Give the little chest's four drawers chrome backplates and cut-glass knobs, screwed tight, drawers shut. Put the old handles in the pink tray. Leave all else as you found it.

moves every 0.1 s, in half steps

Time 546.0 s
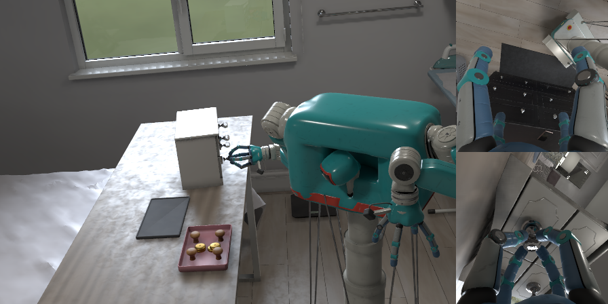C524 R481747780400502492497402521021t500484622i517500622m500517622r482500622e551736717 L587700530502600500418501557126t500573623i573500623m500427623r427500623e656669518

R499500503i488496494m503487493r514496493
Ri487495494m503487494r513496494
Ri487495494m503487494r513496494
Ri487495493m503487494r513496494
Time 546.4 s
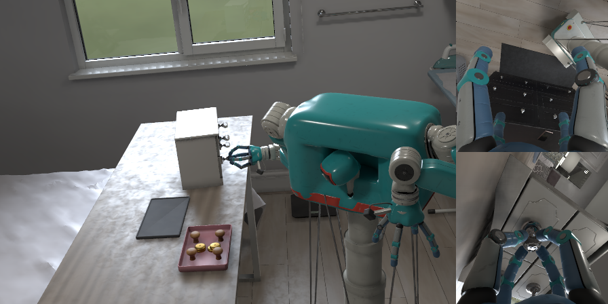C524 R481747780400502492497402521021t500483622i517500622m500517622r483500622e551737717 L587700530502600500418501557126t500573623i573500623m500427623r427500623e656669518

Ri487495493m503487494r513496494
Ri487495493m503487494r513495494
R499500504489498497500i487495493m504487494r513495494
R499500504446498495500i487495494m504487494r513495494
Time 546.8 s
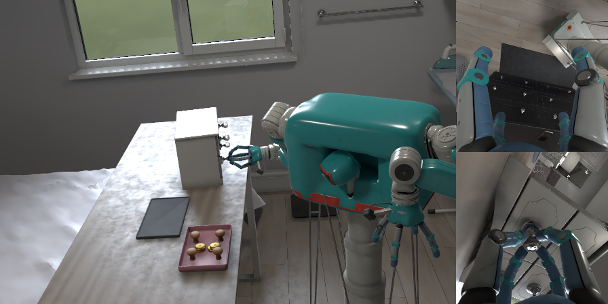C524 R481747780400502491496403524021t500483622i517500622m500517622r483500622e551736717 L587700530502600500418501557126t500573623i573500623m500427623r427500623e656669518

R499500504403500492500t501509496i487495493m504487494r513495494
R499500504384500492500t501509496i487495493m504487494r513495494
R499500504379500491500i487495493m504487494r512495494
R499500504377500491500i487495493m504487494r513495494
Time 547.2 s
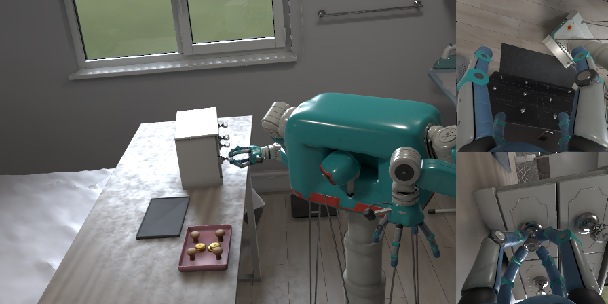C524 R481747780400500491492449586021t500483623i517500622m500517622r482500622e553735719 L587700530502600500418501557126t500573623i573500623m500427623r427500623e656669518

R499502504379500491500i487495493m504487494r513495494
R499502504379498491500t501509496i487495494m504487494r513495495
R499502504377500491500t501509496i487495494m504487494r512495495
R499502504379500491500t501509496i487495494m504487495r513495495
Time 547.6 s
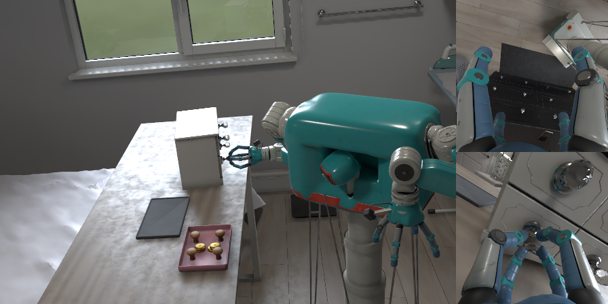C524 R481746780400498492491535593021t500483623i517500622m500517622r482500622e556733720 L587700530502600500418501557126t500573623i573500623m500427623r427500623e656668518

R499502504379500491500i487495493m504488494r513495494
R499502504379500491500i487495493m504487494r513495494
R499502504379500491500t501509495i487495493m504487494r513495494
R501502502379500491500t501509495i487495494m504488494r513495494
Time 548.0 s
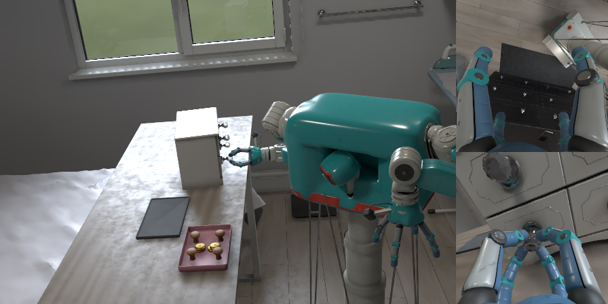C524 R481746780400498494496595531021t500483623i516500622m500517622r482500622e560730721 L587700530502600500418501557126t500573623i573500623m500427623r427500623e656669518

R501502502379500491500i487495494m504487494r513495494
R501502502379500491500t501508496i487495494m504487494r513495494
R503502503390500492500t501509496i487495494m504487494r513495494
R505502503433500494500t501509496i487495494m504487494r513495494
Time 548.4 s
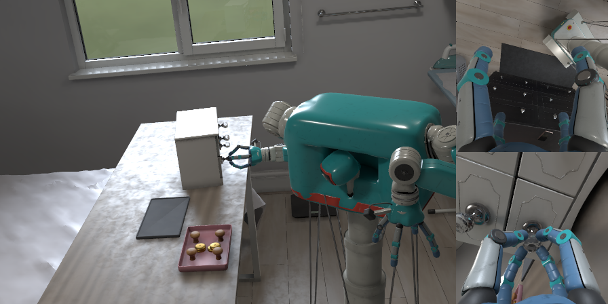C524 R480747780400499496501585447021t500483622i517500622m500517622r482500622e565726723 L587700530502600500418501557126t500573623i573500623m500427623r427500623e656669518

R511502503t501509496i487495494m504487494r513495494e510504486
R520502504i487495493m504487494r513495494e506510481
R521500506500500500500t501509496i487495494m504487494r513495495e507508483
R515500506t501509496i487495494m504487494r513495495
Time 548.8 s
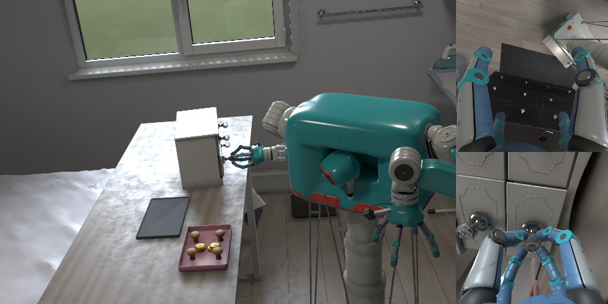C524 R483747780400499496502579439021t500484622i517500622m500517622r482500622e565727722 L587700530502600500418501557126t500573623i573500623m500427623r427500623e656668518

Rt501509496i487495494m504487494r513495495
Rt501509496i487495494m504487494r513495494
Rt501509496i487495494m504487494r513495494
Rt501509495i487495493m504487493r513495493
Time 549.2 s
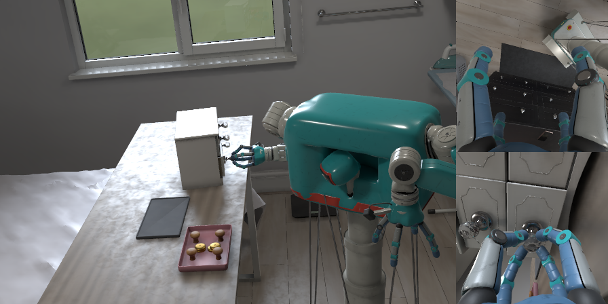C524 R484747781400499496502579439021t500484623i517500622m500518622r482500623e566727722 L587700530502600500418501557126t500573623i573500623m500427623r427500623e656669518

Ri487495493m504487494r513495494
Ri487495493m504487494r513495494
Rt501508496i487496493m504487494r513495494
Rt501508496i487496493m504487494r513495494
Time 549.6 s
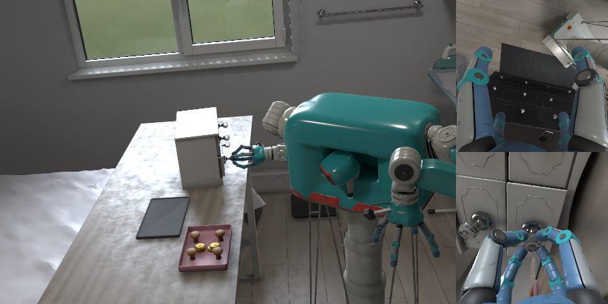C524 R484747781400499496502579439021t500484622i516500622m500518622r482500622e566727722 L587700530502600500418501557126t500573623i573500623m500427623r427500623e656668518

R497500503t501508496i487495493m504487494r513495494
R488500502t501508496i487495493m504487494r513495494
R484502501t501508496i487495494m504487494r513495494
R484502503t501507497i489497495m503489495r511497495
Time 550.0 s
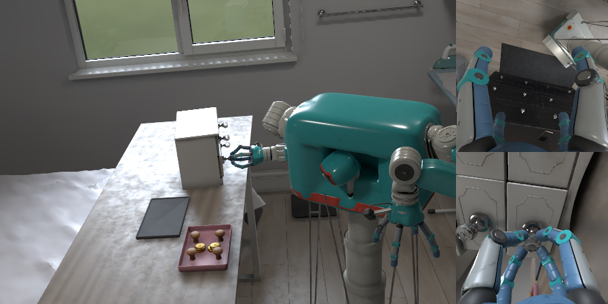C524 R482747780400499496502579439021t500484622i516500622m500518622r482500622e565727722 L587700530502600500418501557126t500573623i573500623m500427623r427500623e656668518

R490502503500498500500t500503499i495498498m502495498r505498498
R497500503504496499500t500499500i501500500m500501500r499500500
R503500503542496501500t500498500i502500500m500502500r498500500
R506500504588498505500t500497500i503500500m500503500r497500500
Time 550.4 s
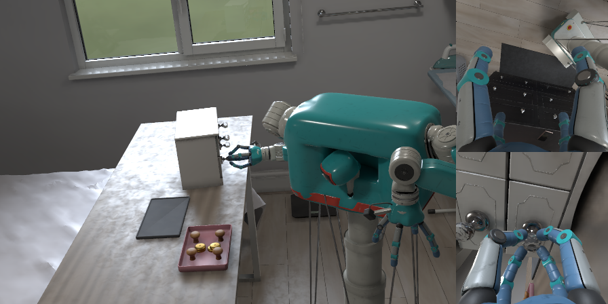C524 R481747780400500493503587450024t500482623i518500623m500519623r480500623e563727723 L587700530502600500418501557126t500573623i573500623m500427623r427500623e656668518

R505500503612500508500t500496500i504500500m500504500r496500500
R505500503619500510500t500495500i505500500m500505500r495500500
R503500503619500510500t500495500i505500500
R501500504619500510500
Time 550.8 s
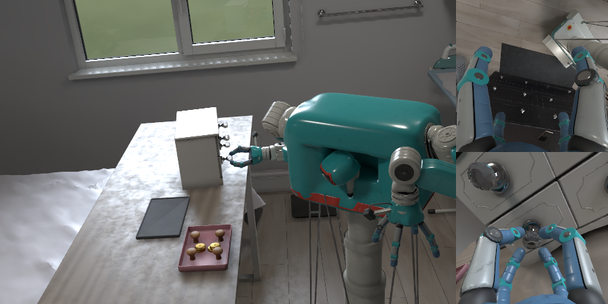C524 R481747780400500493498594533033t500477623i522500623m500523623r476500623e560731720 L587700530502600500418501557126t500573623i573500623m500427623r427500623e656669518

R501500504619500510500
R501500504619500510500m500501500
R501500504619500510500
R501500504619500510500
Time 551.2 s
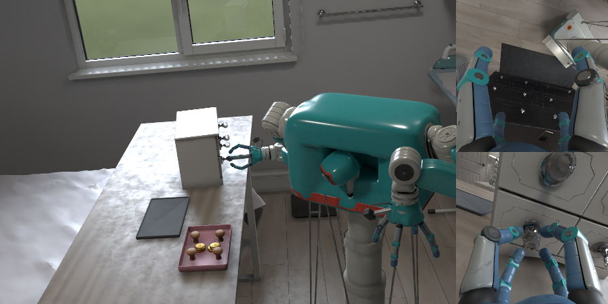C524 R481747780400500493493533594036t500475623i524500623m500525623r475500623e556734718 L587700530502600500418501557126t500573623i573500623m500427623r427500623e656668518

R501500504619500510500
R503502503618500508500
R503502503619500510500
R501500502619500510500t500502500i499500500m500499500r501500500
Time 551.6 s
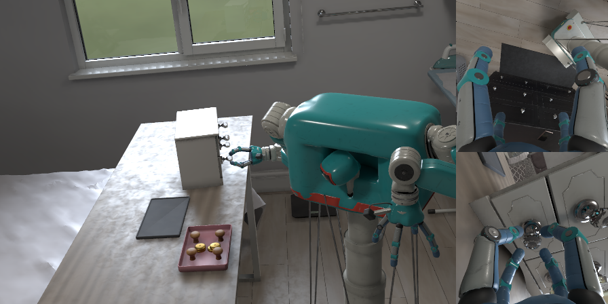C524 R481747780400500493494458590036t500475623i524500623m500525623r475500623e552736717 L587700530502600500418501557126t500573623i573500623m500427623r427500623e656668518

R501500504619500510500i498500499m500497499r503500499
R501500504616500508500t500501500i500500501m500499500r501500500
R501500504578500506500t500504501i497500501m500496501r504500501
R501500502530500503500t500504500i497500501m500497501r503500501
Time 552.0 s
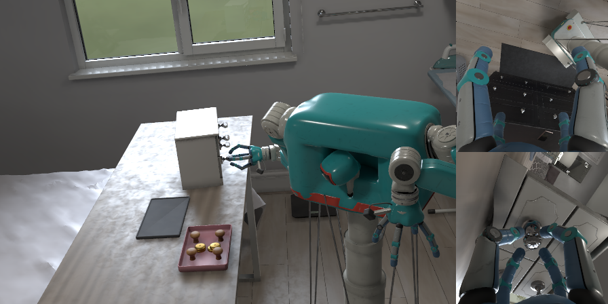C524 R481747780400500493498403524033t500477623i524500623m500523623r477500623e550737716 L587700530502600500418501557126t500573623i573500623m500427623r427500623e656668518

R501500502t500505500i495500500m500496500r504500500
Rt500505500i494500500m500495500r505500500
Rt500502499i497500499m500497499r503500499
R501500504t500505498i493500497m500493497r507500497
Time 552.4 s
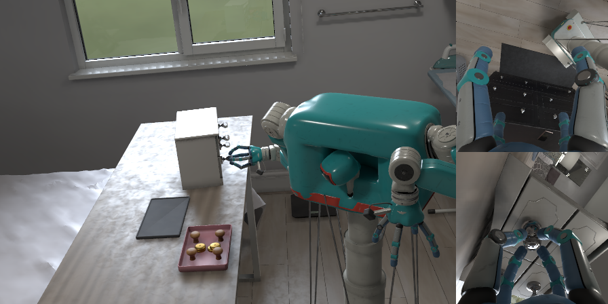C524 R481747780400500493498402522024t500482623i519500623m500519623r481500623e549737716 L587700530502600500418501557126t500573623i573500623m500427623r427500623e656668518

Rt500508495i489500494m500488494r512500494
Rt500510495i487500493m500486493r513500493
R502500506i488500494m500487494r512500495
Rt500505498i492500497m500492497r507500497
R502500506
Rt500507497i490500496m500490496r508500496
Rt500508496i488500494m500489494r510500495
Rt500509496m500488494
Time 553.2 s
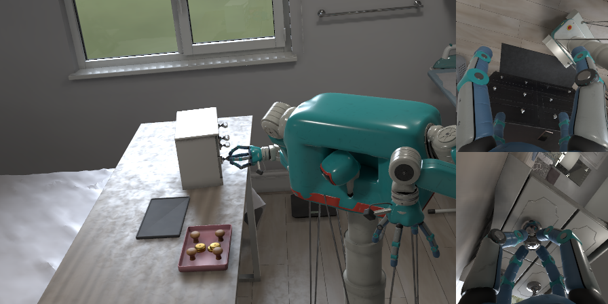C524 R481747780400500493498403522021t500483622i518500622m500517622r484500622e549737716 L587700530502600500418501557126t500573623i573500623m500427623r427500623e656668518

R500500506481500500500
R499500504436500496500
R499500504398500491500
R499500504383500490500
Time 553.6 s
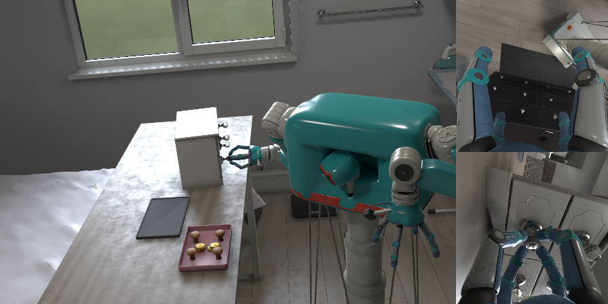C524 R481747780400500493496420560021t500483622i517500622m500517622r484500622e551736717 L587700530502600500418501557126t500573623i573500623m500427623r427500623e656668518

R499500504381500490500
R499500504379500491500
R499500504379500491500
R499500504379500491500
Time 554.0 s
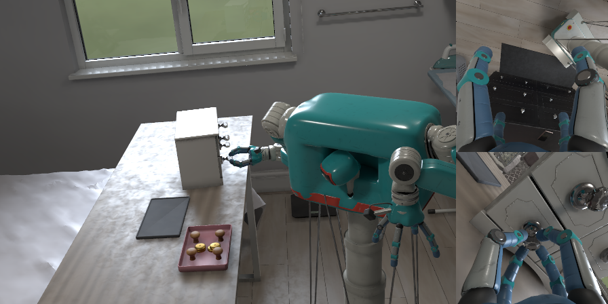C524 R481747780400500493493496600021t500483622i517500622m500517622r483500622e554735718 L587700530502600500418501557126t500573623i573500623m500427623r427500623e656668518

R499500504379500491500
R498502507381500490500
R498502507381500490500
R500502506379500491500
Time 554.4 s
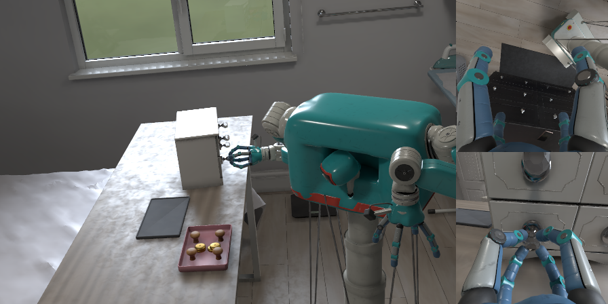C524 R481747780400500492494566575021t500483622i517500622m500517622r483500622e558732720 L587700530502600500418501557126t500573623i573500623m500427623r427500623e656668518

R498502507379500489500i490499495r511499495
R498502507379500489500i490499496r511499495
R498502507379502489500i490499496r512499495
R498502507379502491500i490499496r512499495
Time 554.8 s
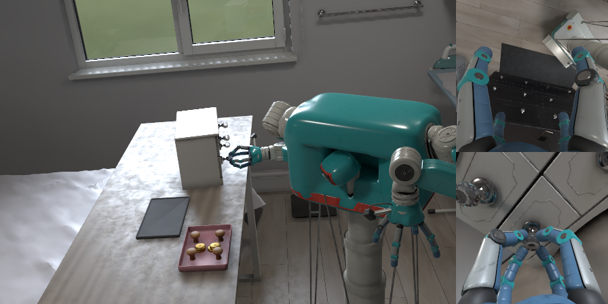C524 R480747780400500493501599484021t500483622i517500622m500517622r483500622e562729722 L587700530502600500418501557126t500573623i573500623m500427623r427500623e656668518

R498502507399500493500t500505497i494499497m500493497r507499497
R498502507446500495500t500501500i499500500m500499500r501500500
R500502506502500499500t500498500i501500500m500501500r499500500
R502502506560500504500t500497500i503500500m500502500r498500500
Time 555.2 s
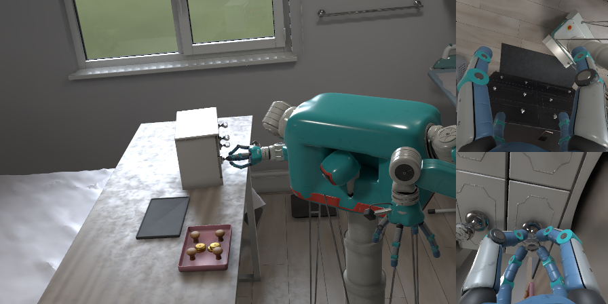C524 R481747781400500493504584446023t500482623i517500622m500519622r481500623e563727724 L587700530502600500418501557126t500573623i573500623m500427623r427500623e656668518

R504502505601500507500t500496500i504500500m500503500r497500500
R503502503616500508500t500496500i504500500m500503500r497500499
R503502503619500510500r497500499
R501500502619500510500t500497500i502500500m500502500r498500500
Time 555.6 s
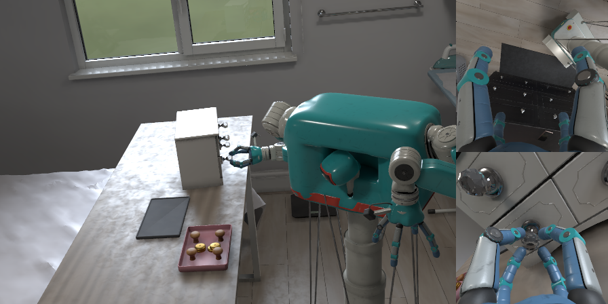C524 R481747781400500493499597524030t500478622i521500622m500521622r478500622e560730721 L587700530502600500418501557126t500573623i573500623m500427623r427500623e656669518

R501500502617500510500i503500500m500502500r498500500
R501500504619500510500t500498501i503500501m500503501r498500501
R501500504619500510500
R501500502617500510500i502500501
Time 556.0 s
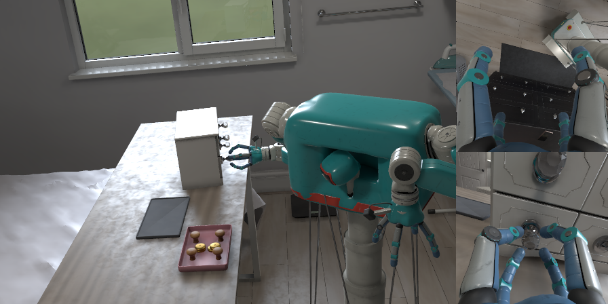C524 R481747781400500493494543590035t500476623i524500623m500524623r476500623e556733719 L587700530502600500418501557126t500573623i573500623m500427623r427500623e656668518

R501500502617500510500t500499500
R501500504619500510500
R503500503619500510500r499500500
R503500501618500508500
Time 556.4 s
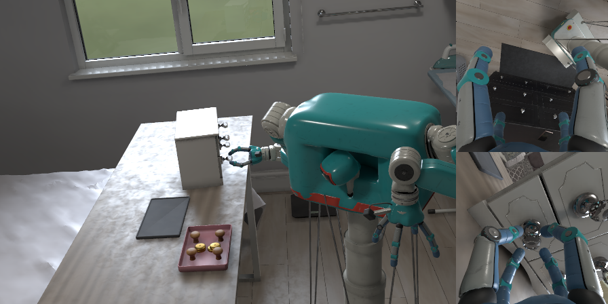C524 R481747781400500493494457590037t500475623i525500623m500525623r475500623e553736717 L587700530502600500418501557126t500573623i573500623m500427623r427500623e656668518

R501500504618500508500t500501500i499500500m500498500r501500500
R501500504619500510500t500505498i494500498m500493497r507500498
R501500504600500510500t500505500i495500500m500495500r504500500
R501500502554500504500m500495500r504500500
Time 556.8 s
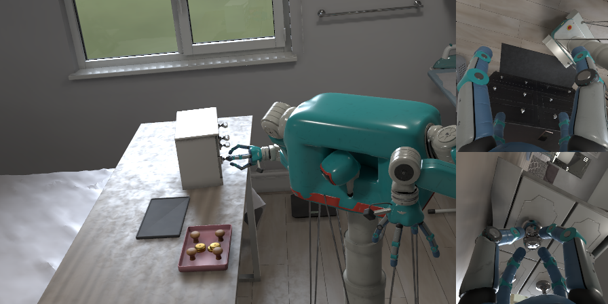C524 R481747781400500493498404528029t500478622i521500622m500520622r479500622e550737716 L587700530502600500418501557126t500573623i573500623m500427623r427500623e656669518

Rt500503501i497500501r503500501
R501500504500500500500t500504501i496500501m500496501r503500501
R501502504t500503500i498500500m500499500r502500500
Rt500503498i495500498m500495498r504500498
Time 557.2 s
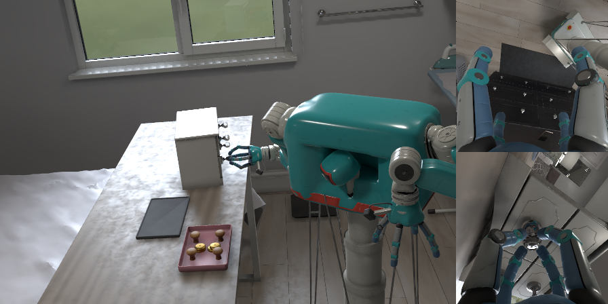C524 R481747780400500493498402522024t500481624i519500624m500518624r481500623e549737716 L587700530502600500418501557126t500573623i573500623m500427623r427500623e656668518

Rt500506496i490500494m500490494r509500495
R499500504481500500500t500506496i489500494m500488494r510500495
R499500504436500496500t500505498i491500496m500491496r507500497
R501500504398500491500
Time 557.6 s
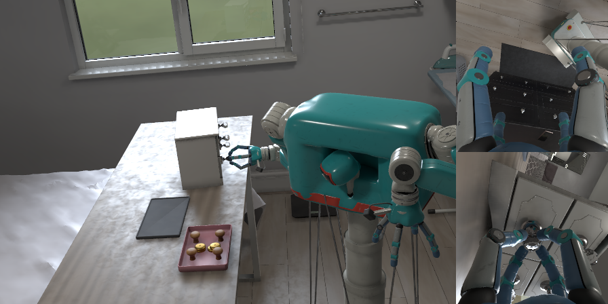C524 R480747780400500493496414551021t500482622i518500622m500517622r483500622e550737717 L587700530502600500418501557126t500573623i573500623m500427623r427500623e656669518

R501500504383500490500t500506498i490500496m500490496r507500497
R499500504381500490500t500507497i488500495m500489495r509500496
R499500504381500490500t500508496i487500494m500488494r511500495
R499500504382500492500
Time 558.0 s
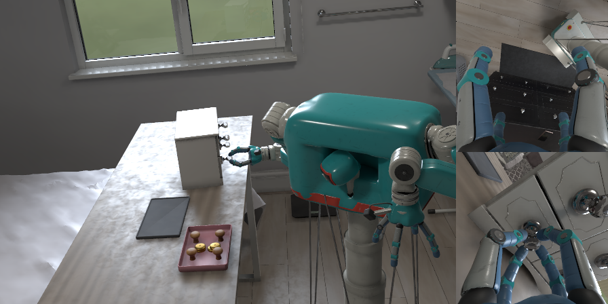C524 R480747780400500493493474596021t500482622i518500622m500516622r483500622e554735718 L587700530502600500418501557126t500573623i573500623m500427623r427500623e656668518

R499500504382500492500
R499500504381500490500
R499500504381500490500e515498495
R499500504381500490500
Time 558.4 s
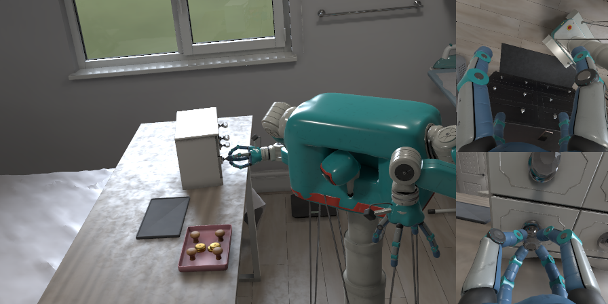C524 R480747780400500493494559581021t500482622i518500622m500516622r483500622e557733719 L587700530502600500418501557126t500573623i573500623m500427623r427500623e656669518

R500500506381500490500
R500500506382500492500
R500500506381500490500
R500500506381500490500
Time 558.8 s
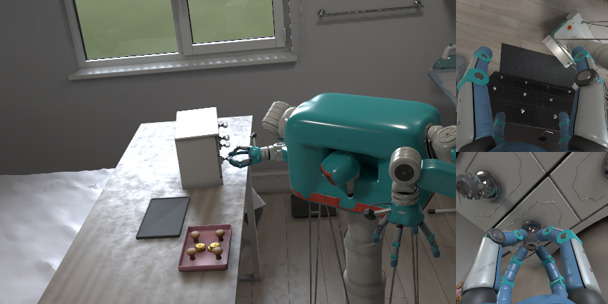C524 R480747780400500492501600495021t500482622i517500622m500516622r483500622e560730721 L587700530502600500418501557126t500573623i573500623m500427623r427500623e656669518

R500500506381500490500
R500500506401500492500t500505498i493500497m500493497r507500497
R500500506446500495500t500501500i499500500m500499500r501500500
R500502506502502499500t500499500i501500500m500501500r499500500
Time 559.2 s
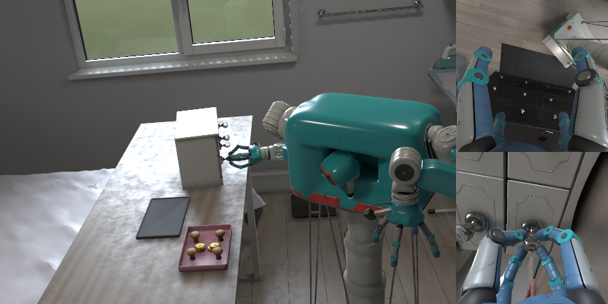C524 R480747780400500493504582442022t500482622i518500622m500518623r482500622e563727723 L587700530502600500418501557126t500573623i573500623m500427623r427500623e656669518

R502502508563502505500t500497500i502500500m500502500r498500500
R504500507604500508500t500496500i504500500m500503500r497500500
R504500505619500510500t500496500i504500500m500503500r497500500
R503500503619500510500r498500499
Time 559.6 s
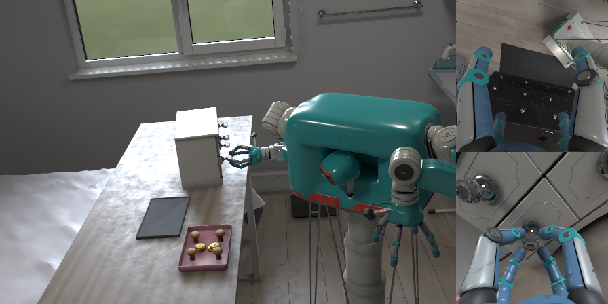C524 R481747781400500493499599513029t500478622i521500622m500521623r478500623e560730721 L587700530502600500418501557126t500573623i573500623m500427623r427500623e656669518

R503500501618500508500
R501500502619500510500t500499500i502500500m500503500r498500500
R501500504619500510500t500498501i502500501m500503500
R501500504619500510500i503500501m500503500r498500501
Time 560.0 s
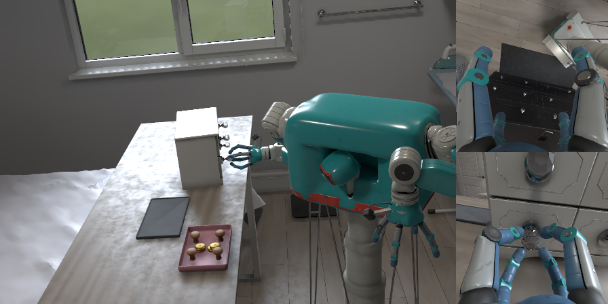C524 R481747781400500493494552585034t500476623i523500623m500523623r477500622e557733719 L587700530502600500418501557126t500573623i573500623m500427623r427500623e656669518

R501500502619500510500r498500501
R501502504619500510500
R503502503616500508500
R503500503616500508500
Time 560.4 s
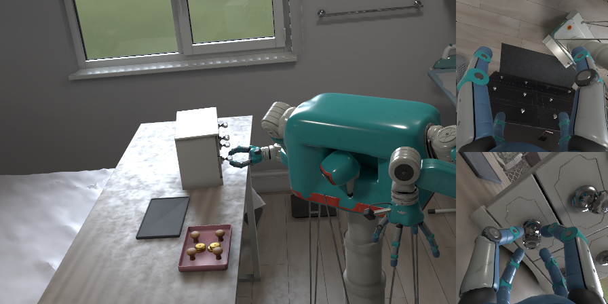C524 R481747781400500493493478597036t500475623i525500623m500525623r475500623e553735718 L587700530502600500418501557126t500573623i573500623m500427623r427500623e656669518

R501498502619500510500
R501500504619500510500t500502500i499500500m500499500r502500500
R501500504619500510500t500505498i493500498m500494498r507500498
R501500504599500508500t500505500i495500500m500496500r505500500
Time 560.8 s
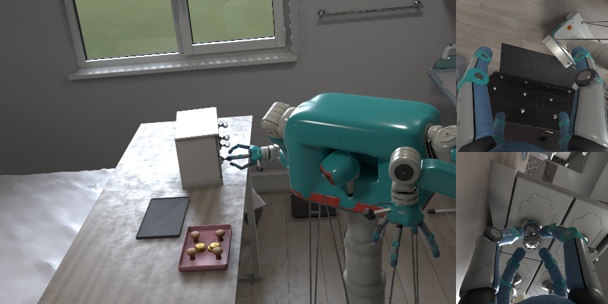C524 R481747781400500493498407535031t500478623i522500622m500522622r478500622e550737717 L587700530502600500418501557126t500573623i573500623m500427623r427500623e656669518

R501500502554500504500t500505500m500496500r504500500
R501500502515500501500i497500501m500498501r503500501
Rt500504500i496500500m500497500r504500500
Rt500499500i496500500m500496500
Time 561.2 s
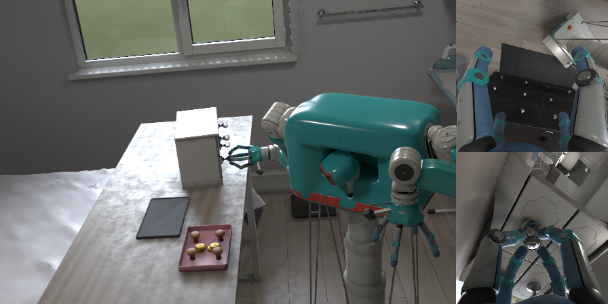C524 R481747780400500493498402522024t500481623i519500623m500519623r482500623e549738716 L587700530502600500418501557126t500573623i573500623m500427623r427500623e656669518

Rt500503498i496500498m500497498r504500498
Rt500507497i491500496m500492497r508500496
R499500504480500498500t500509496i490500495m500491496r509500495
R499500504436500496500i490500495
R501500502399500493500t500507497
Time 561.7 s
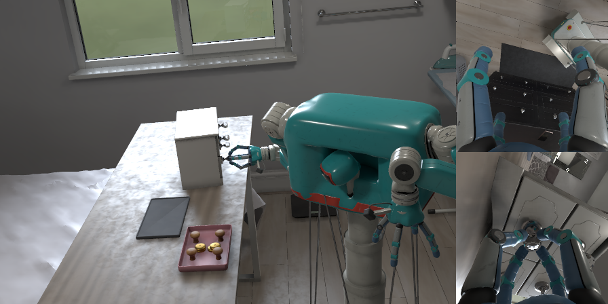C524 R480747780400500493497409542022t500483622i518500623m500518622r484500622e550737716 L587700530502600500418501557126t500573623i573500623m500427623r427500623e656669518

R499500503384500492500t500508497i488500495m500491496r509500496
R499500504381500490500t500509496i487500494m500489495r511500495
R501500504381500490500
R499500504381500490500
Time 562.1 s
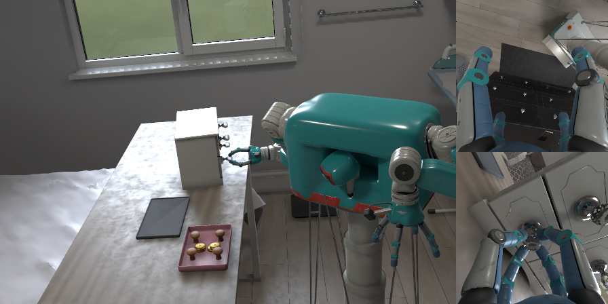C524 R480747780400500493493474596021t500483623i518500622m500517622r484500622e553735717 L587700530502600500418501557126t500573623i573500623m500427623r427500623e656669518

R500500506381500490500
R500500506382500492500m500489495
R500500506382500492500
R500500506381500490500
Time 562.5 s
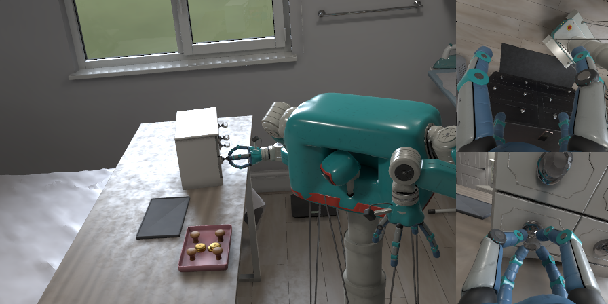C524 R480747780400500493494559581021t500483623i517500622m500517622r483500622e557733719 L587700530502600500418501557126t500573623i573500623m500427623r427500623e656669518

R500500506381500490500
R500502506381500490500i488499494r512499494
R500502506381500490500
R500502506381500490500
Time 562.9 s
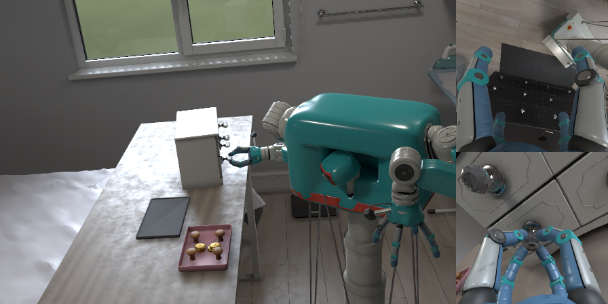C524 R480747780400500493499600506021t500483623i517500622m500517622r483500622e560730721 L587700530502600500418501557126t500573623i573500623m500427623r427500623e656669518

R500502506381500490500
R500502506398500491500t500506498i493499497m500493497r508499497
R500502506446500495500t500501500i499500500m500499500r501500500
R500502506504500499500t500499500i501500500m500501500r499500500
